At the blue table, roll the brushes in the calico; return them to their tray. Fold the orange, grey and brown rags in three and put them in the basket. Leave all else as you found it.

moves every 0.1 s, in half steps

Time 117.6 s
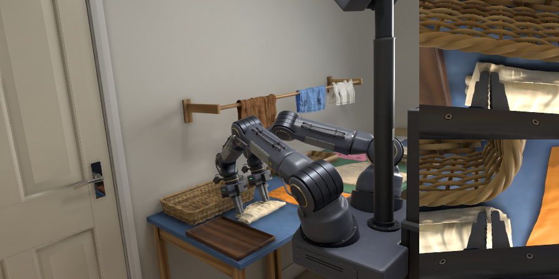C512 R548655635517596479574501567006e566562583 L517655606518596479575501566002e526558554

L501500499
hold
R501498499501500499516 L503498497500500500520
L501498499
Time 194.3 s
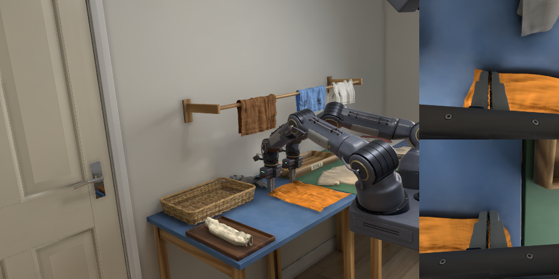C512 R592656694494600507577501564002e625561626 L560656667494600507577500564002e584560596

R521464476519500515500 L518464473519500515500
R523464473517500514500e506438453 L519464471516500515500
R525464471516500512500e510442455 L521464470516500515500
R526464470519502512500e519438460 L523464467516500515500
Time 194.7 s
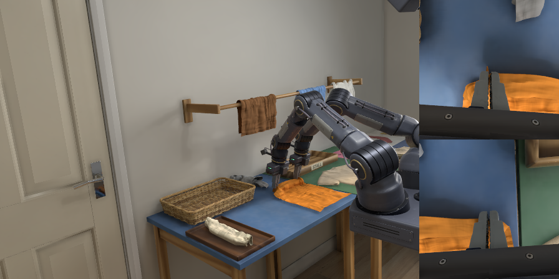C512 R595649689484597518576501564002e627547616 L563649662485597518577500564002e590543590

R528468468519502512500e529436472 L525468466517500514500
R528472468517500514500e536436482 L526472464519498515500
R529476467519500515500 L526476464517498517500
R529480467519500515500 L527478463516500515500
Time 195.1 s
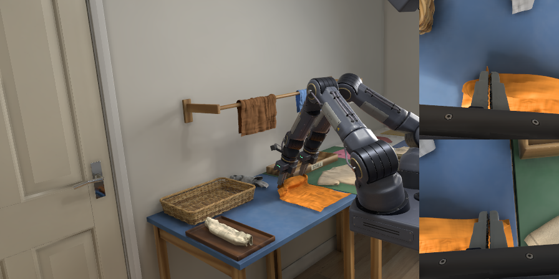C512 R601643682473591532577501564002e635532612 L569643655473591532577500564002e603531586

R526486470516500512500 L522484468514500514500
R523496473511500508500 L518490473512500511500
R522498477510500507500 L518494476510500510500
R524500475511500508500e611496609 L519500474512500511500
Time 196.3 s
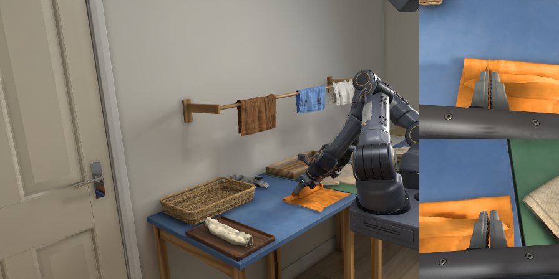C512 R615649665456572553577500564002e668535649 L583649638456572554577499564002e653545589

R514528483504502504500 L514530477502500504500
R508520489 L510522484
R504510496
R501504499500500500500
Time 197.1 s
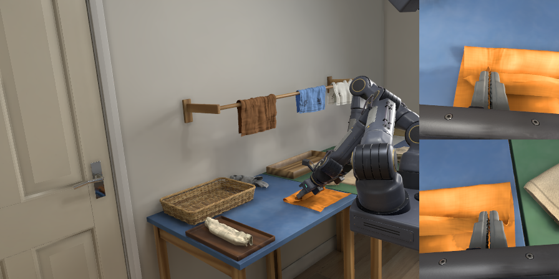C512 R617653662454571554577500564002e666540652 L585653636455570555577500564002e658550590

R486462517 L485464513501498501500e490478493
R483460520503500503500 L483462515501498501500e486472492
R481460523503500503500 L481462517503500503500e480472495
R482466524503502503500 L479466519
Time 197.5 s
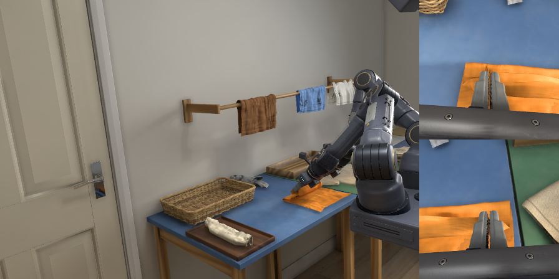C512 R614645666453569555576500565002e669533648 L582645639454569556577500564002e656545588

R479472527503502503500 L476472522503498503500
R475474532 L474476527503498503500
R471478536504500501500 L470482532
R470480537 L468484533502500504500
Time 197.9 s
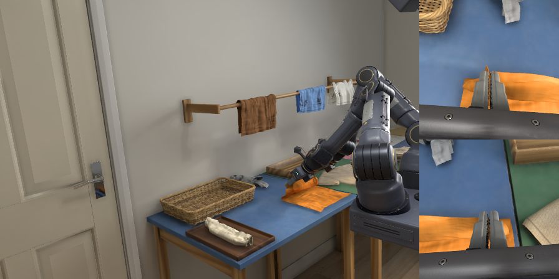C512 R609640672452567557576500564002e670530646 L577640645453567557577500564002e651541588

R471484539503502503500 L467484535
R473484537503502503500 L470486532503500503500
R475486532503500503500 L474488527
R481490523503500503500 L479492519501498501500
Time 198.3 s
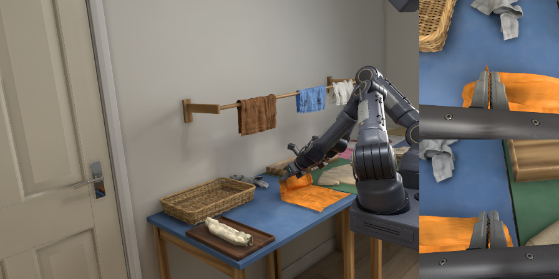C512 R603637679451565558576500564002e669530646 L571637652452565559577500563002e645541591

R490494513 L487496510
R496496507
hold
hold
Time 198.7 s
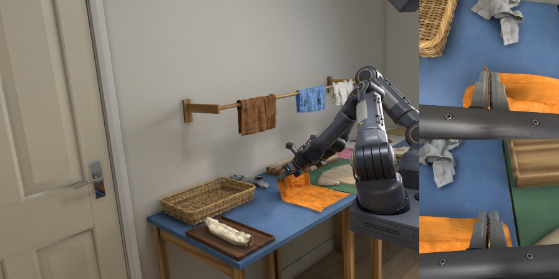C512 R602636681450564559576500565002e669530646 L570636654451564559577500564002e644541591

hold
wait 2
Le492498503
R503500500 L498502496e487496502
R507502493503502503500 L505502489503500503500e503502500
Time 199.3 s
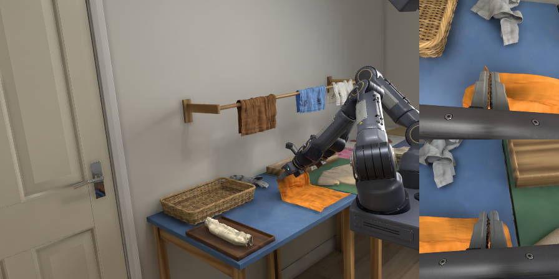C512 R602636681450564559576500565002e669530646 L570636654451564559577500564002e643540591

R514502486507502504500 L512504479506500506500e528516499
R521502478510502507500 L519504471509500508500e549528498
R525504474511500508500 L521506470509498508500
R525508471510500510500e500528523 L522510468510498510500
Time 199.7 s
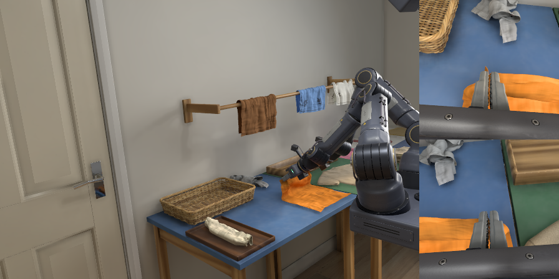C512 R606637677448558562576500564002e670532648 L573637650448558563577499564002e652545590

R523512473510502510500e495532526 L522514468510498510500
R523518473513502510500 L522520468512500511500
R523522473513502510500 L522524468510500510500
R522524474507500507500 L519528468507500507500e541552495
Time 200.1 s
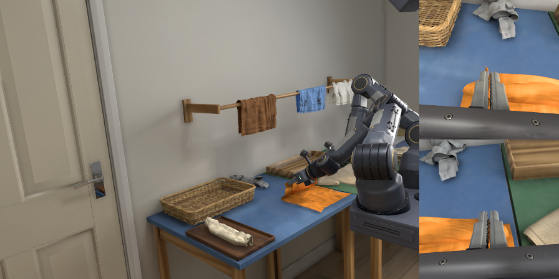C512 R610640671444549567577500564002e667540653 L578640644445549567577500564002e665557589

R521526476504500504500 L518528470504498504500e523532497
R518528478 L516530474e504514501
R519530480 L516532474e499508504
R517526483 L514528477e494506506
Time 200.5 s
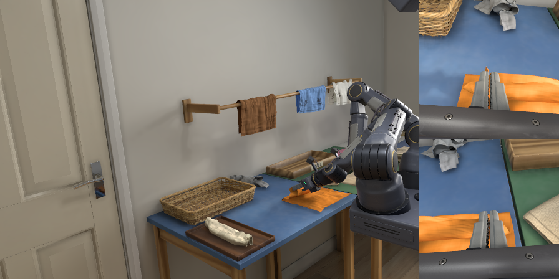C512 R614645666443547567576500565002e664547656 L582645639444546568577500564002e668561588

R514520486 L511524480e494506506
R508512491 L505516486
hold
hold
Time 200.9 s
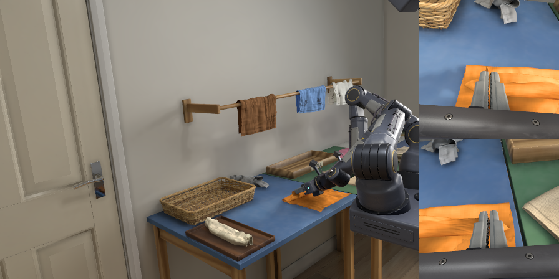C512 R616648664443547567576500565002e662551657 L584648637444546568577500564002e668562589

hold
R504508498499502499500 L501512493497500497500
R506514494496502496500 L504518490496500496500
R508518491494502494500 L507522487493498496500
R510518490494502494500 L508522486491498495500
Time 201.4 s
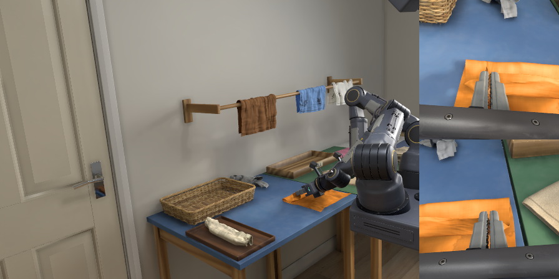C512 R617650663444549566577500564002e662552657 L584650636445549567577500564002e667562589

R510520490493502493500 L510522484490498493500
R511518488491500492500 L508522483491498492500
R510516490493500493500 L507518484491498495500
R508512491494502494500 L507514487491500495500
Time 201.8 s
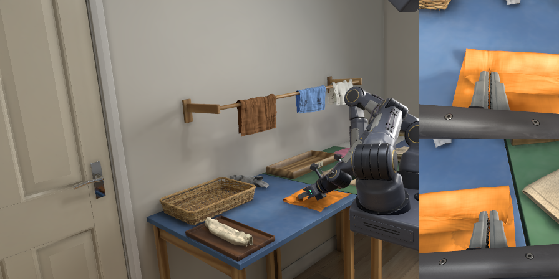C512 R619654661446555564576500565002e662552657 L586653634446554565577500564002e665560590

R506508494496502496500 L504510490
hold
L500506494499498499500
hold
R500500500500500500522 L500504494499498499522
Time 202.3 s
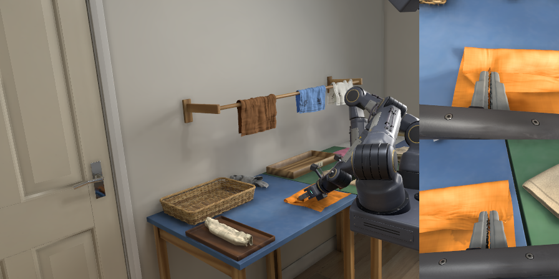C512 R619654660447557563577500564002e662552657 L587654633448557564577500564002e664558590

hold
hold
hold
hold
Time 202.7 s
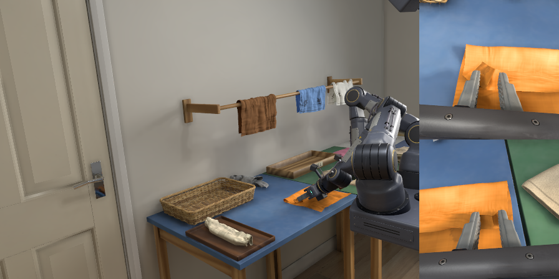C512 R619655660447557563577500564024e662552657 L587654633447557563577500564024e664558590

R499500499
hold
hold
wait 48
R499498499493500493500 L500498500493500493500
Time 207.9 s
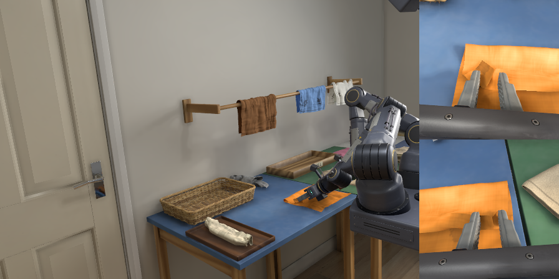C512 R619655660447558563577500564024e662552657 L587655633448558563577500564024e664558590

R499498499484500488500 L500498500484500488500
R499496499480502483500 L499498499480500483500
R503498497477502481500 L500498497477500481500
R504496498474500478500 L500496500476500479500
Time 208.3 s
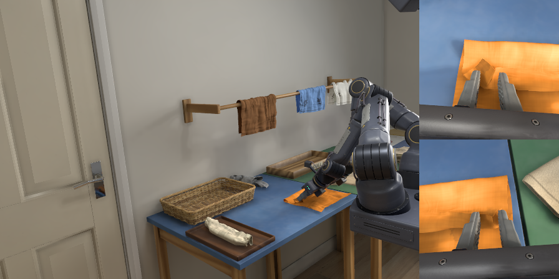C512 R619655660456573553577500564024e665542653 L587655633456573553577500564024e652546591

R504496498474500478500 L500496500474500478500
R503498497473500477500 L501496499473500477500
R503498497471500475500 L500496497473500477500
R504500496471500475500 L500498497474500478500
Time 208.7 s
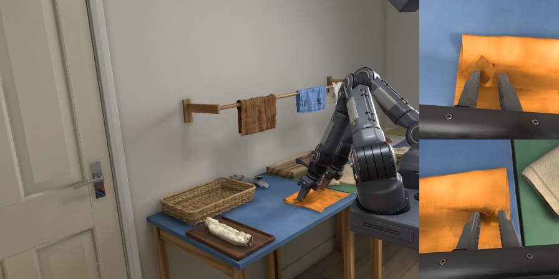C512 R620655661470588537577499564024e666531645 L587654633469588537577500564024e632533589

R504502493471500478500 L500498500474500478500
R504510487476500482500 L500498500478500482500
R500502494484500488500 L500498497484500488500
R494492503490500493500 L503500497487500490500
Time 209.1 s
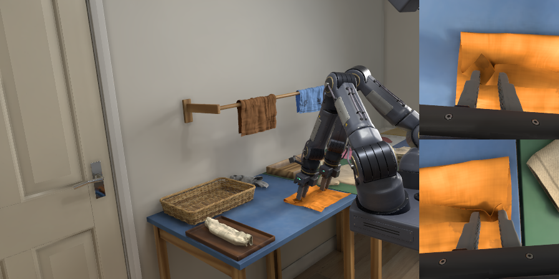C512 R620655660480595523576500564024e646527622 L587654633479595524577500564024e617529587

R493488504491500495500e423528407 L500500497488500489500
R501498501486500489500e439538439 L501502501486500486500
R504502498477500481500 L500502500478500482500
R506504497473502477500 L501502499473500479500
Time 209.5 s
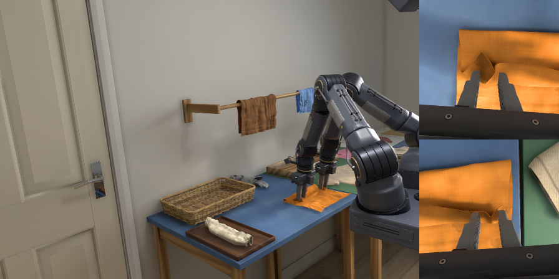C512 R620655660490599511577501564024e632534606 L587655633490599511577500564024e607530586

R506504497470500474500 L500502500471500475500
R504504498470500474500 L500502500470500474500
R504502498470500474500 L500502500470500474500
R503502497473500477500 L503502500473500477500
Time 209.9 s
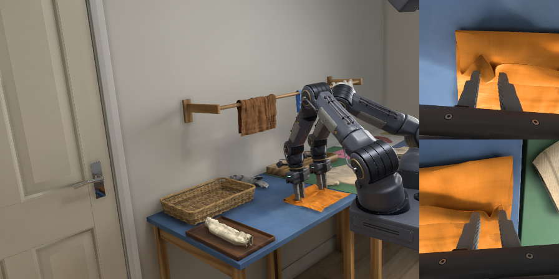C512 R620656660509599490577500564024e625544607 L587655634509599490577500564024e596537589

R503502497474500478500 L501500499474500478500
R503502497474500481500 L501500499474500481500
R501500499476500482500 L501500499477500481500
R503498500481500485500 L501500499481500485500
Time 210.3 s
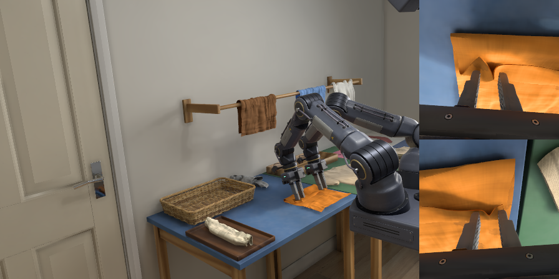C512 R620656660523594473577500564024e623553615 L587655634523594473577500564024e590547593

R501498499486500489500 L500500497484500488500
R500498497490500493500 L501500499489500492500
R501500499496500496500 L501500499496500496500
hold
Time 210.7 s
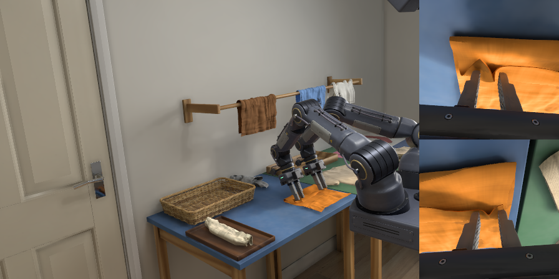C512 R621656660527591468577500564024e623557618 L587656634527590467577500564024e588553595

hold
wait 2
L500498500
hold
L501500501
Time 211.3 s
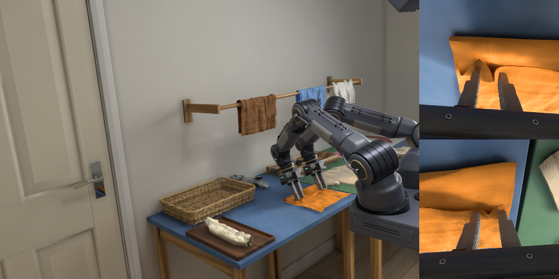C512 R621656660527591468577500564024e623557618 L587656634527591467577500564024e588553595

hold
L501498499
hold
R501498499500500500497 L500498497500500500497
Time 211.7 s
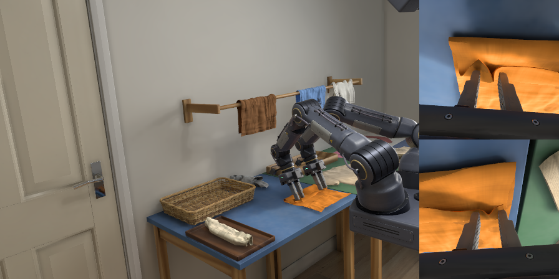C512 R621656660527591468577500564024e623557618 L587656634527591467577500564024e588553595

L501500499500500500497
R501498499500500500497 L501500499500500500497
R500498497500500500497
R500498497500500500497 L501498499500500500497
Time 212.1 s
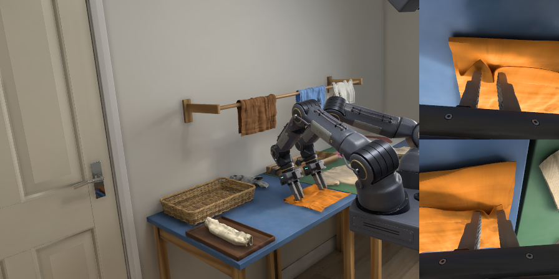C512 R620656660527591468577500564021e623557618 L587656634527591467577500564018e588553595

hold
L501498499500500500497
hold
R501500499500500500497 L501498499501500501497
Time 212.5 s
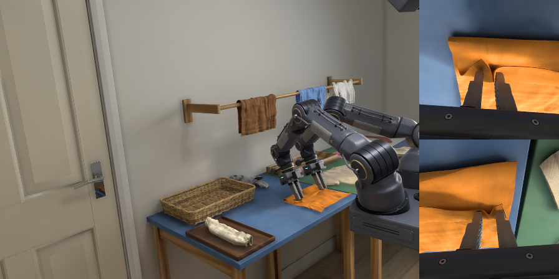C512 R620656660527591468577500564015e623557618 L587656634527590467577500564012e588553595

hold
R501498499500500500497 L500498497500500500497
hold
R501498499500500500497 L500500500500500500497
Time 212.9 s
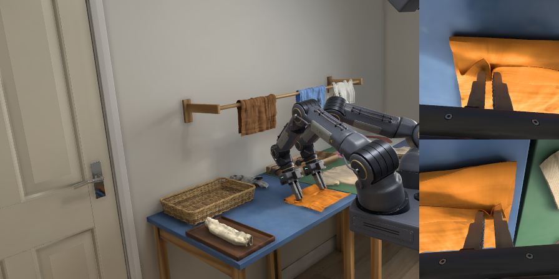C512 R620656660527591467577500564009e623557618 L587656634527591467577500564003e588553595

hold
R501498499500500500497 L501498499500500500497
hold
R503498500501500501497
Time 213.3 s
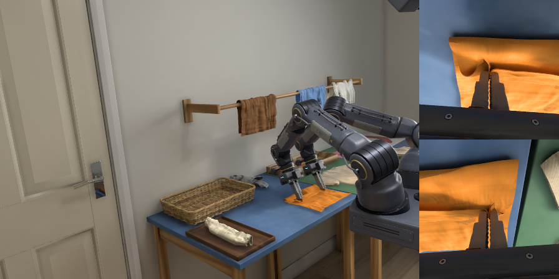C512 R620656660527590467577500564002e623557618 L587656635527591468577500564002e588553595

L500500497500500500506
hold
R503500500501500499506
hold
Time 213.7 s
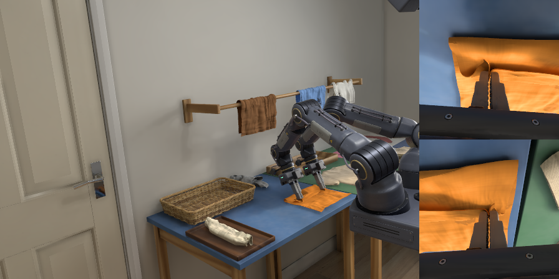C512 R620656660527591468577500564002e623556618 L587656635528591468577500564002e588553595

hold
hold
hold
hold
R497486506504500504500 L494486503506500506500
